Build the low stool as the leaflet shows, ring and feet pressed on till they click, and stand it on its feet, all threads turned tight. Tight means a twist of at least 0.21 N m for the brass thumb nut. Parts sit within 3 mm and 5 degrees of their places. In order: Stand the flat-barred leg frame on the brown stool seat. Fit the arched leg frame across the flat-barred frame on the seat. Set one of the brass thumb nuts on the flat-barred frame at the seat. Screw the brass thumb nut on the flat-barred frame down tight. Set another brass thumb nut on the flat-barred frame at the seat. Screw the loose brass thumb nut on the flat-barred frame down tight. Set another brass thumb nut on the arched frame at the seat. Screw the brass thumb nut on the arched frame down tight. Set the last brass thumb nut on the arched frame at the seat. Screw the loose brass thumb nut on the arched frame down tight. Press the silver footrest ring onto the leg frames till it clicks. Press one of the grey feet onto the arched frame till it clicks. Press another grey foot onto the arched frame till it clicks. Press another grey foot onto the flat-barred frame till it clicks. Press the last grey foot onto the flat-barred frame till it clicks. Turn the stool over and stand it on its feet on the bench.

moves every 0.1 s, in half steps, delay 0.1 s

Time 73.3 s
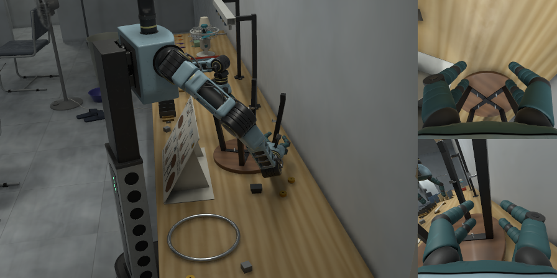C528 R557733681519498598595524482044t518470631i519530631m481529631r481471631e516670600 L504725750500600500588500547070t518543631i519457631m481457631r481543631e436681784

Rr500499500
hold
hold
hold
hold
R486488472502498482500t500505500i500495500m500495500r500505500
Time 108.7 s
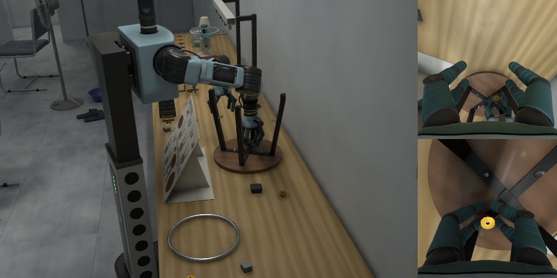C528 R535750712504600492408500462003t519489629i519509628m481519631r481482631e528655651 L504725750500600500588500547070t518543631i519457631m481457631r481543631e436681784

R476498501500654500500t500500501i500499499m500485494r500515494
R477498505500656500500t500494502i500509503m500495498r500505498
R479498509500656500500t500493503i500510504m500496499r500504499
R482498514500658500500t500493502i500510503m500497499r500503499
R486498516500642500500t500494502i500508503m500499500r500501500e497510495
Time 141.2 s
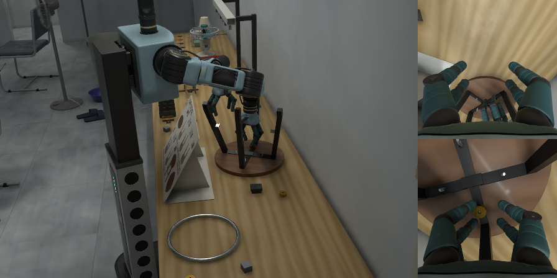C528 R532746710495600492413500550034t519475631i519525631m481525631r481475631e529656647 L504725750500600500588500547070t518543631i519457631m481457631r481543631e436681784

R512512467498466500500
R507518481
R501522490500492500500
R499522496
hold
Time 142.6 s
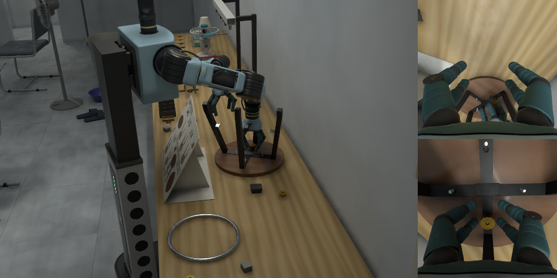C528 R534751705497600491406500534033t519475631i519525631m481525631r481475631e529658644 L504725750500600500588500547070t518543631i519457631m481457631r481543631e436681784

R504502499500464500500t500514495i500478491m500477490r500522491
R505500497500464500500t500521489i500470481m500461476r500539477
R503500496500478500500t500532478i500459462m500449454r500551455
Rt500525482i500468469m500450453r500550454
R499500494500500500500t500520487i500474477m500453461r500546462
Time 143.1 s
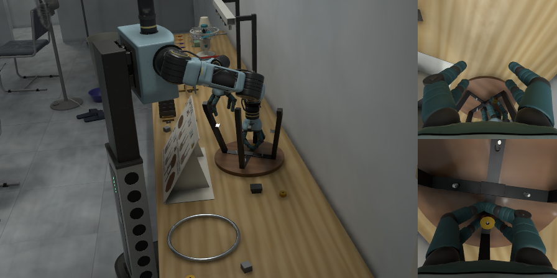C528 R535751706498600491402500519000t519491625i519501622m481517630r481483629e529657645 L504725750500600500588500547070t518543631i519457631m481457631r481543631e436681784

R497498495t499520489i500477482m500472478r500528478
R497498495500508500500t499525483i500471474m500466469r500534469
R494500497500528500500t500492506i500513510m500509508r500491508
R490500499500552500500t500493506m500509507r500491507
R488502502500570500500t500495505i500513509
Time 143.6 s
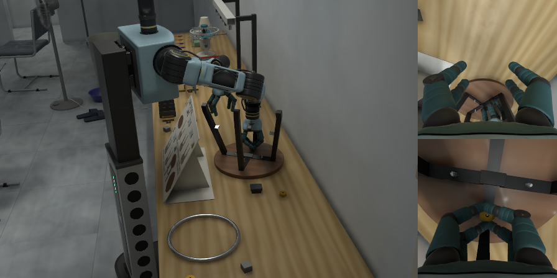C528 R535751705498600490403500523000t518490626i519500622m481504626r481498625e529657645 L504725750500600500588500547070t518543631i519457631m481457631r481543631e436681784

R486504502500576500500t500492501i500524507m500518503r500482503
R490502501500558500500t500493500i500521503r500481502
R492500499500536500500i500512501r500481501
R494498497502518500500t500497500i500504500m500504500r500486500
Rr500499500
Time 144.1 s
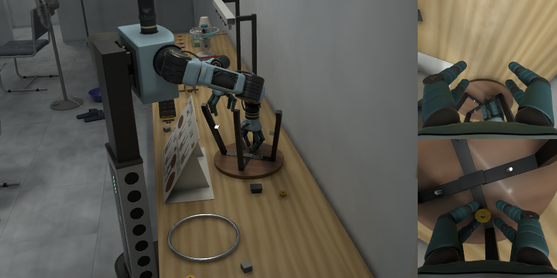C528 R533751706494599492420500560029t518479631i519524631m481521631r481476631e528659644 L504725750500600500588500547070t518543631i519457631m481457631r481543631e436681784

R498498500500506500500r500504500
Rr500506500
R498500500500504500500i500499500r500504500
R498500500500504500500
hold
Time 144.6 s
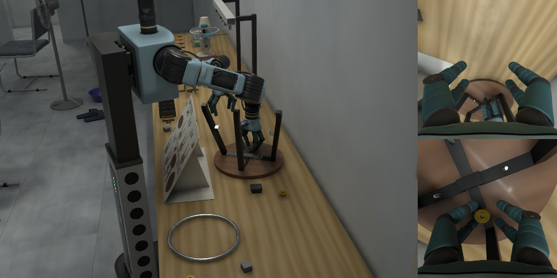C528 R533751706494600492423500563029t518477631i519523631m481522631r481476631e528659644 L504725750500600500588500547070t518543631i519457631m481457631r481543631e436681784

hold
hold
Rt500497500i500503500m500503500r500497500
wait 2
Rr500499500
R498494498
R498486498
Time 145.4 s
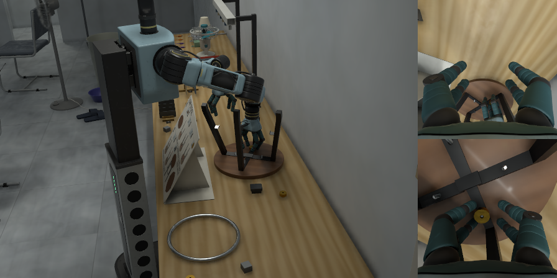C528 R533751706494600492423500564035t518475631i519525631m481525631r481474631e528659644 L504725750500600500588500547070t518543631i519457631m481457631r481543631e436681784

R500478498
R500470498
R498472498
R498480498
hold
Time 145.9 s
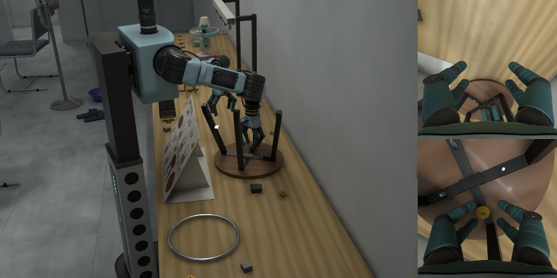C528 R533747706494600493423500564035t518475631i519525631m481525631r481474631e529657642 L504725750500600500588500547070t518543631i519457631m481457631r481543631e436681784

hold
hold
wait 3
R499498490500482500500
R500500482500464500500
R502502472500448500500
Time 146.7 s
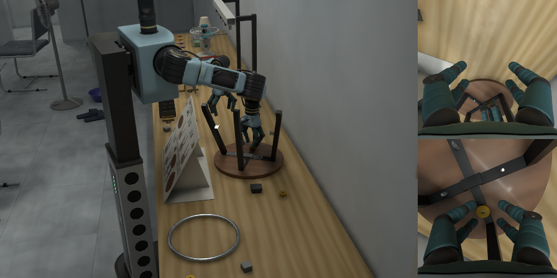C528 R533746706494600492423500564035t518475631i519525631m481525631r481474631e530657642 L504725750500600500588500547070t518543631i519457631m481457631r481543631e436681784

R502506468502444500500
R502512474500456500500
R500518484
R499522494
R498520498
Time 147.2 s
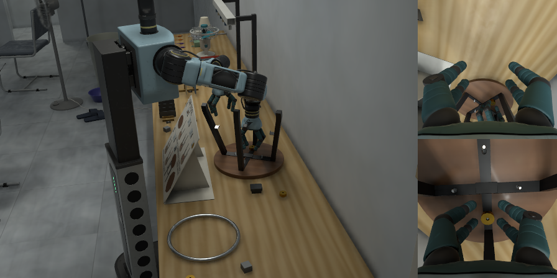C528 R533748701496600491407500536035t518475631i519525631m481525631r481474631e531656639 L504725750500600500588500547070t518543631i519457631m481457631r481543631e436681784

R498514500
hold
hold
hold
hold
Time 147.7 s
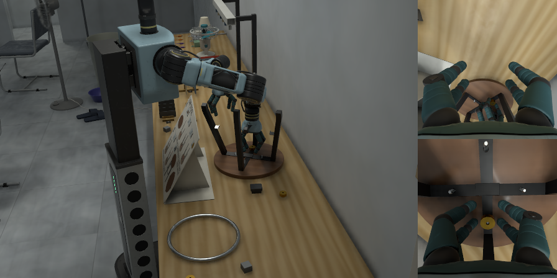C528 R533751701496599491406500535035t518475631i519525631m481525631r481474631e530658640 L504725750500600500588500547070t518543631i519457631m481457631r481543631e436681784

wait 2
R497494494504500499500t500492500i500508500m500508500r500493500 L501502494499510494500t500495500i500505500m500505500r500495500
R495492489508498497500e509484481 L502506488496522487500
R494490481513498496500e511484465 L505510480493536481500t500495500r500495500
R491490479515498494500i500503500 L505512476491544479500t500495500i500505500m500505500r500495500
R491494477513500494500r500498500 L507512477491548477500t500495500i500505500m500505500r500495500
R491498479513500496500 L509512475489550474500t500495500i500505500m500505500r500495500
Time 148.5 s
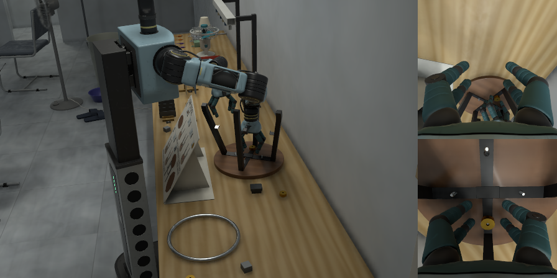C528 R533750699499600496406500534049t518467631i519533631m481532631r481468631e531655635 L505727748508600497594494533059t518538631i519462631m481462631r481538631e434681785

R492504485508500497500 L509514477489550474500t500495500i500505500m500505500r500495500
R495508491 L511514477489550474500t500495500i500505500m500505500r500495500
R497510495 L511514477491550475500t500495500i500505500m500505500r500495500
R498508498 L513514478491550475500t500495500i500505500m500505500r500495500
R498508498 L513514478491550475500t500495500i500505500m500505500r500495500
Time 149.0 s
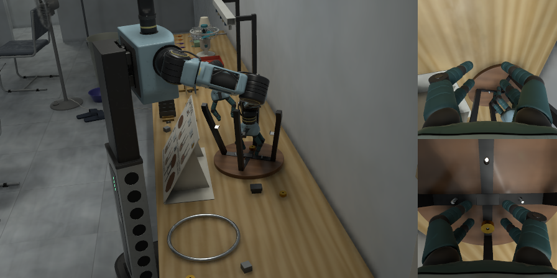C528 R532750697501600502406500534049t518467631i519533631m481533631r481467631e532655630 L507730743521597485598479500045t518530631i519469631m481469631r481531631e429679788

R499508496i500501500 L513514476489550474500t500495500i500506500m500505500r500495500
R499510496 L515516476489552474500t500495500i500506500m500505500r500495500
R499512496 L515518476489552474500t500495500i500506500m500506500r500495500
Rt500501500 L516522474491550475500t500495500i500506500m500506500r500495500
R499514496 L514524472491550475500t500495500i500506500m500506500r500495500
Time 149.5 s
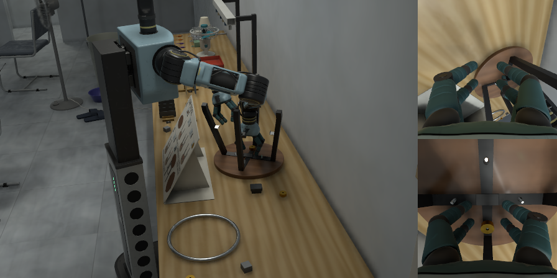C528 R532750697501600502406500534049t518467631i519532631m481533631r481467631e532655630 L511733738529591469587461468030t518522631i519477631m481476631r481524631e427678789

R499514496i500502501 L514528468491550475500t500495500i500506500m500506500r500495500
R499512496t501501501 L513530465491550475500t500495500i500506500m500506500r500495500
L511534463492550473500t500495500i500506500m500506500r500495500
R499508496 L509538461492550473500t500495500i500506500m500506500r500495500
L510544459492550471500t500495500i500506500m500506500r500495500
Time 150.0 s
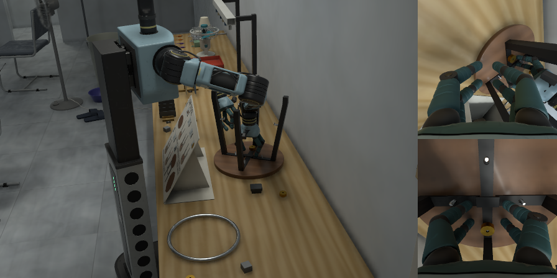C528 R532752697501600502406500534049t519468631i519533631m481533631r481467631e531656631 L514739731530583453563446445014t518515631i519485631m481484631r481517631e428680788

Rt500499500 L508548457492546473500t500495500i500506500m500506500r500495500
R498506498 L507550465493538477500t500495500i500506500m500506500r500495500
R498502498i500501501 L503546474496526483500t500495500i500506500m500506500r500495500
R500496498 L502538486497514490500t500495500m500505500r500495500
R500490500t500505500i500496500m500495500r500505500 L499530492r500495500
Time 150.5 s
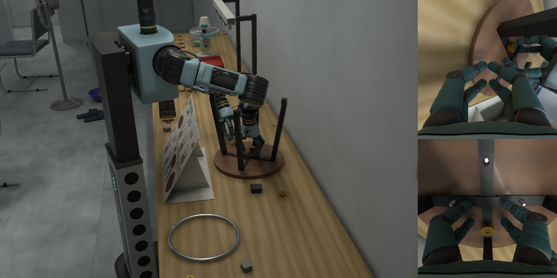C528 R531752696501600501406500534049t519467631i519533631m481533631r481467631e531656631 L515748724528575440535434433000t518508631i519493632m481492631r481510631e432684783

R505488509496500501500i500495500 L499520496t500499500r500497500
R506488519490500503500m500495500r500505500 L498514498t500495498i500508497m500507497r500494498
R509496525483500506500t500504500i500495500m500495500r500505500 L498510500m500507497r500495498
R508500529483500506500t500517495i500474492m500474492r500526492 L498508500i500507497m500506497
R505502521487500504500t500502500i500497500m500498500r500502500
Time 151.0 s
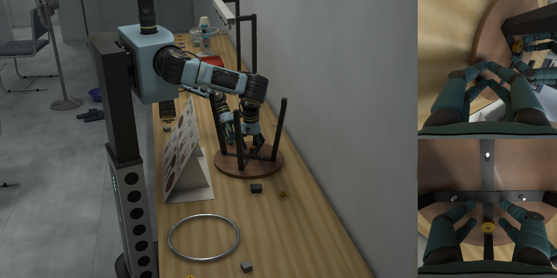C528 R533750698499600497406500534040t519472631i519529631m481528631r481472631e531656635 L516752723528574439532433433000t518506632i519494632m481495632r481508632e432685781

L498504500t500496498i500505497
Rm500506501r500492502
hold
Rr500498500
Lt500496498i500504498r500495497
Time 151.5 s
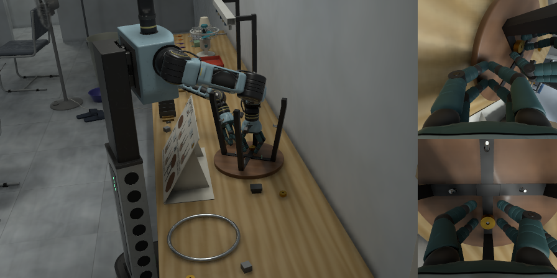C528 R533751701497600491406500534034t519475631i519525631m481526631r481474631e530657640 L515753723528574439531433433000t518507632i519495631m481496631r481508632e432685781

hold
Rr500501500 Lt500497498i500503498
Lm500504498r500495498
Lr500496498
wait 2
L498502500t500497499i500502499
L498506500m500503498
hold
L498508500t500498498
Li500501499r500496498
L498508500t500498499i500500499m500502499
hold
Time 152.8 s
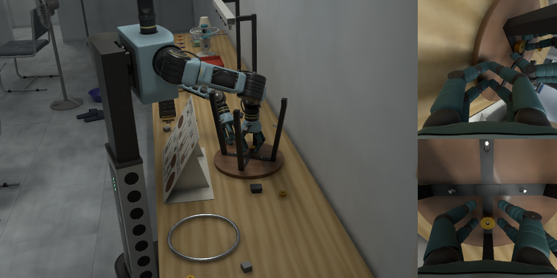C528 R533751701497600492406500534034t519475631i519525631m481526631r481475631e530657640 L515753723529574439531433433000t518509631i519497629m481497630r481509631e432686780

L498508498
Li500499500
hold
Lm500500499r500495498
Lt500498499i500498501m500499500r500496498
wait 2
R498502500500504502500t500504499i500494499m500495499r500505499
R498502500498502502500t500515495i500477492m500477493r500523492 L498508500
R500502498498486502500t500506499i500491498m500492498r500508498 Li500497501
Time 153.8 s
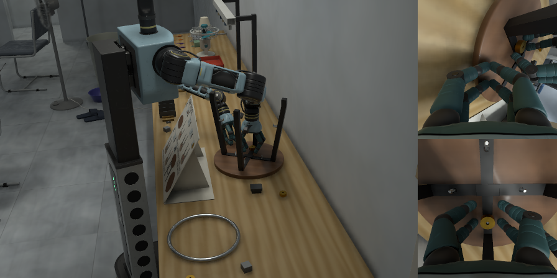C528 R533751701497600491406500534033t519475631i519525631m481526631r481475631e530657640 L515754723529574439531433433000t518510631i519497628m481498628r481510631e432686780

R502500498500468500500t500515495i500478490m500478491r500523491 L498510498
R502500498500468500500t500521489i500470480m500462477r500539476 Lt500498499
R502500498500480500500t500532478i500458461m500450456r500551455
R500500498500494500500t500524483i500468471m500451458r500549457 Lm500498501r500496498
Rt500518488i500476480m500457467r500544466
